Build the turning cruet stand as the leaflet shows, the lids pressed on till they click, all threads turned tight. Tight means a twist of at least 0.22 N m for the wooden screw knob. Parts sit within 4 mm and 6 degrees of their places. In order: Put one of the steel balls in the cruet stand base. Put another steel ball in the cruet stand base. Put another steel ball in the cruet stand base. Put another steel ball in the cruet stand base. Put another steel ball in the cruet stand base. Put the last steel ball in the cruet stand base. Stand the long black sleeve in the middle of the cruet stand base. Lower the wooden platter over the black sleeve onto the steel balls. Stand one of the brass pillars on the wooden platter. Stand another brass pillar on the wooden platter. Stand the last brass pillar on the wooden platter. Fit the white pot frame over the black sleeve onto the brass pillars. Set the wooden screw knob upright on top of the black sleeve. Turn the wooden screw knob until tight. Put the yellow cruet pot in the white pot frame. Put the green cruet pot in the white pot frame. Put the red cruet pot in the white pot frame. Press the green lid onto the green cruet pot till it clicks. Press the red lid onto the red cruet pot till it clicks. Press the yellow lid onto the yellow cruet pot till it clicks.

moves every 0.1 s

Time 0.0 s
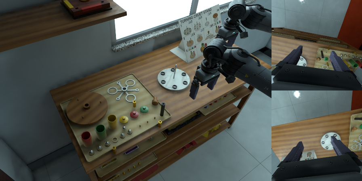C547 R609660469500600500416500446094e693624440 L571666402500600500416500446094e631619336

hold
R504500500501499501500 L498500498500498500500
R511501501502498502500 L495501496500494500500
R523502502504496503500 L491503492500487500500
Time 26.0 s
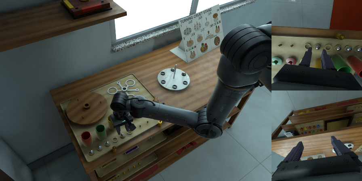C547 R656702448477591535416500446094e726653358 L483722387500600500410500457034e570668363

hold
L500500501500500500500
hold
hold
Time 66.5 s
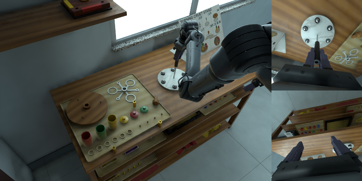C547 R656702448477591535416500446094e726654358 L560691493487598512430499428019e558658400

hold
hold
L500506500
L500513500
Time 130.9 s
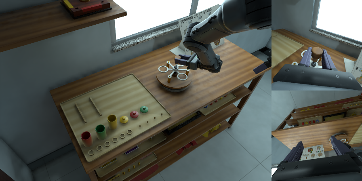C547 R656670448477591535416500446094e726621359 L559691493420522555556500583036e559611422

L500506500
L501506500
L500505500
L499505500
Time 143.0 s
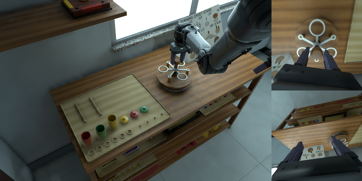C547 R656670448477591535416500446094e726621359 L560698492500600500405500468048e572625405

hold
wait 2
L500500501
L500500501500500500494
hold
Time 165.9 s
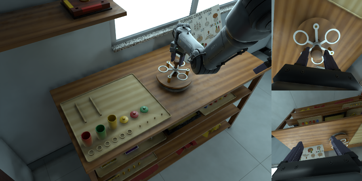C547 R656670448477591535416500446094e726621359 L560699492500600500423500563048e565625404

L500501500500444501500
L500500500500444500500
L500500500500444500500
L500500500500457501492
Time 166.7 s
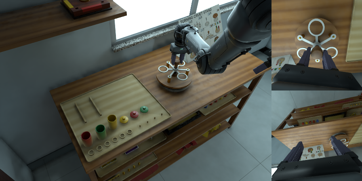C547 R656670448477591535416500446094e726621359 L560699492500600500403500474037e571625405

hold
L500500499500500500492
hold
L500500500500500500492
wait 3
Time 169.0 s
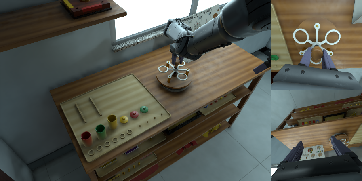C547 R656670448477591535416500446094e726621359 L560699492500600500597500525036e550614416

L500500501500535500500
L500500501500535500500e496493505
L500500501500535500500
L500500500500533500500
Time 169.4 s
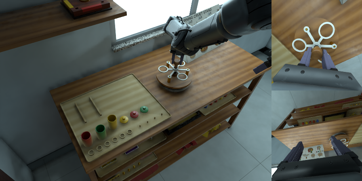C547 R656670448477591535416500446094e726621359 L560699492500600500596500474037e548610419

L500500500500521500500
hold
hold
L500500499500502500512
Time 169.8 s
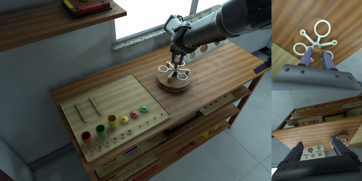C547 R656670448477591535416500446094e726621359 L560699492500600500590500457036e547609420

hold
hold
hold
hold
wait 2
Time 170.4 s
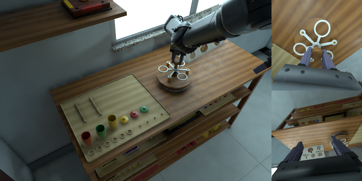C547 R656670448477591535416500446094e726621359 L560699492500600500590500456040e547609420

hold
hold
hold
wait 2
L500499501500496500500
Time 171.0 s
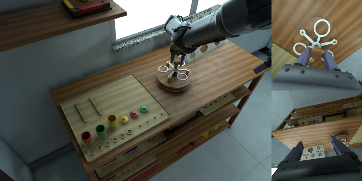C547 R656670448477591535416500446094e726621359 L560699492500600500590500456048e547609420

L500499501500491500500
L500499500500484500500
L500498499500476500500
L500497500500467500500
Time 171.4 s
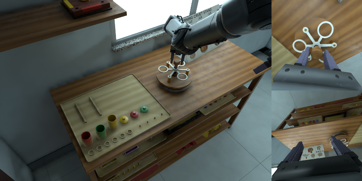C547 R656670448477591535416500446094e726621359 L560698492500600500598500479048e548611419

L500497500500460500500
L500497500500454500500e509514488
L500497500500451501500
L500497499500450501500
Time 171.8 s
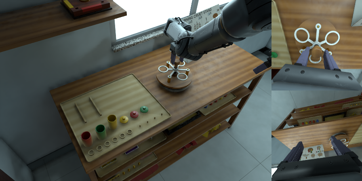C547 R656670448477591535416500446094e726622359 L560697492500600500589500546048e552616414

L500495501500450500500
L500496500500450500500
L500496500500450500500e517513485
L500497500500449500500
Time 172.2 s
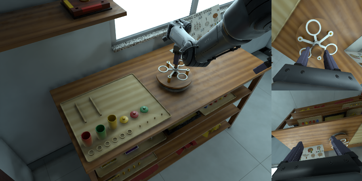C547 R656670448477591535416500446094e726621359 L560695492500600500530500595048e559621409

L500497500500450501500
L500496500500450501500
L500495500501451500500
L501496500500454500500
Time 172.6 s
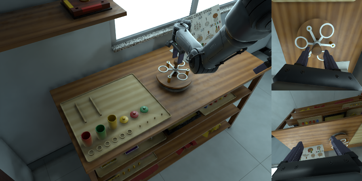C547 R656670448477591535416500446094e726621359 L560693492500600500454500589048e564625404

L500497500500459501500
L500496501500467501500
L499494499500475500500
L495492495501484500500
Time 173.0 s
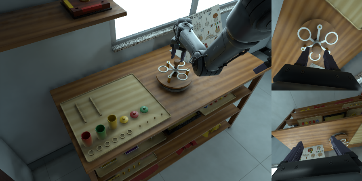C547 R656670448477591535416500446094e726621359 L560691492500600500415500553048e567626403

L488493488501489501500
L475496476501485501500
L465499467502480501500
L459501460502476501500
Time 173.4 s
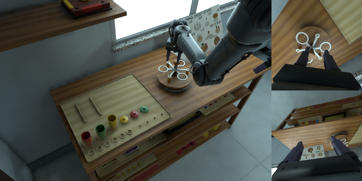C547 R656670448477591535416500446094e726621359 L550689482499600502405498531048e566631392

L456501458502474501512
L455502458503474501500
L454504457503473501516
L455506456502473501500
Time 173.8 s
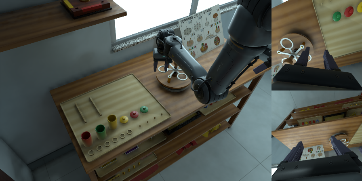C547 R656670448477591535416500446094e726621359 L530690463496600506401497490048e566634376

L455507457502474502500
L455508457502474502500
L455510456502473501500
L455511457503473501500
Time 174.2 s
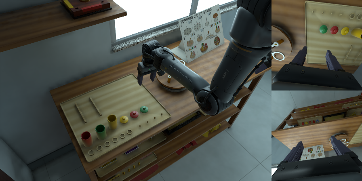C547 R656670448477591535416500446094e726621359 L510694443492599506413496450064e568635366

L455513457502473502500
L455515457502473502500
L454516457502473502500
L456518457502474502500
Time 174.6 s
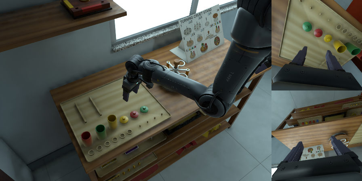C547 R656670448477591535416500446094e726621359 L490700423487599506442497419064e568635366

L456519458503474502500
L460518461502476501500
L466516468502480501500
L476513478501486501500
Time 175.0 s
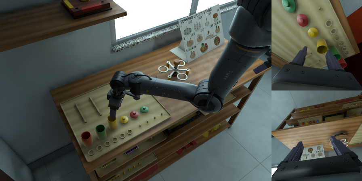C547 R656670448477591535416500446094e726621359 L472708406484599504475500403064e563635370

L487510488500492501500
L494505496
hold
L500500500
hold
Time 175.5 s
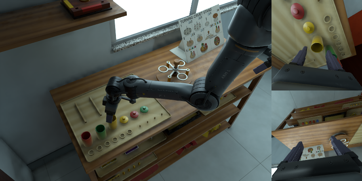C547 R656670448477591535416500446094e726621359 L468711402483598503482500402064e560634371

hold
L501504500
L501509500
L500515500
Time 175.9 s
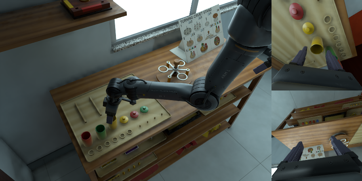C547 R656670448477591535416500446094e726621359 L469714402483598503482500402064e560634371

L500518500
L500516500
L500511500501500500478
L500505500
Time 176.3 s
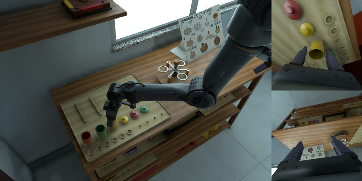C547 R656670448477591535416500446094e726621359 L468720402483598504482501402064e558634373

hold
hold
hold
hold
L500499500
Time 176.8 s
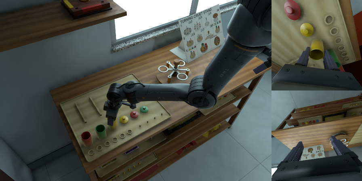C547 R656670448477591535416500446094e726621359 L469720402483598504482501402046e558634373

L500493500500500500495
L500484501
L503474503500502500500
L507468508500504500500
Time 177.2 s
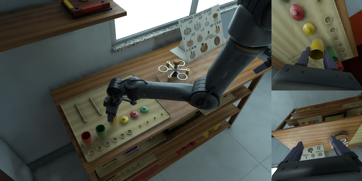C547 R656670448477591535416500446094e726621359 L470711403482598504480501402046e561634372

L518471520500511500500
L530477532500518500500
L538479540499522500500
L541478543500524499500
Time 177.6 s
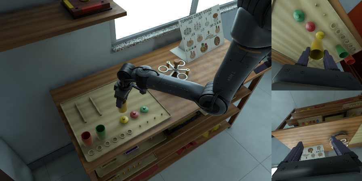C547 R656670448477591535416500446094e726621359 L484700418484598508453500412046e568635368

L542478544500525499500
L543478545500525500500
L543480545500525500500
L543481546500525499500
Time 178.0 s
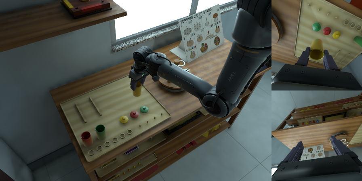C547 R656670448477591535416500446094e726621359 L503691438489598513423500436046e572636366

L543482546500525499500
L543483546501526500500
L543485546501526500500
L544486546500526500500
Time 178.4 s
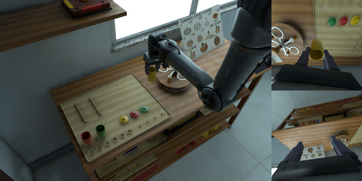C547 R656670448477591535416500446094e726621359 L523684459495598517404500471046e572635371

L544487547500526500500
L545489546500526499500
L545489546500526499500
L545490546500526500500
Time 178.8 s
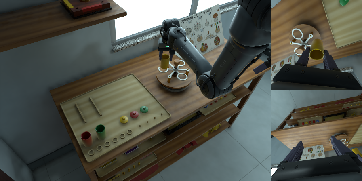C547 R656670448477591535416500446094e727621359 L542679480502599517401500512046e571633384

L545493546501526500500
L545495546501526500500
L544497545500525500500
L541500542500523499500
